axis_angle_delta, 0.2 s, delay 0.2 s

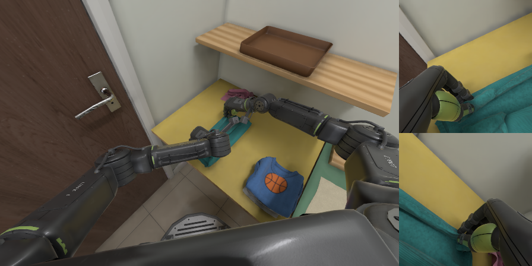R 593 -231 37, 22 7 -97, 73 65 21, 0, tips 15 41 125, 21 54 126, 4 50 127, -13 47 122, -28 49 109. L 460 -90 43, 24 -20 -95, -77 -63 -6, 2, tips 14 -37 126, 21 -54 127, 4 -54 126, -13 -48 122, -28 -49 110. Base. Head -8 54. Camera 95 -14 603, 58 -9 -81, -15 -99 0

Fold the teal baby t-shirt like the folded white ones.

right position: -0.1 -0.1 -0.4; rotation: -0.66 0.75 -0.02 1.3; thumb: 0.2 2.2 -0.8; index: -0.1 -1.2 -0.5; middle: 0.1 -0.8 -0.4; ring: 0.0 0.1 0.0; little: 0.0 0.1 0.0
left position: -0.1 -0.1 -0.5; rotation: 0.17 0.96 -0.21 1.2; gripper: 0.0; thumb: 0.2 -1.4 -0.4; index: -0.1 0.8 -0.3; middle: 0.0 0.5 -0.2; ring: 0.0 0.0 0.0; little: 0.0 0.0 0.0
base: 0.0 0.0 0.0
head: 0.2 0.0
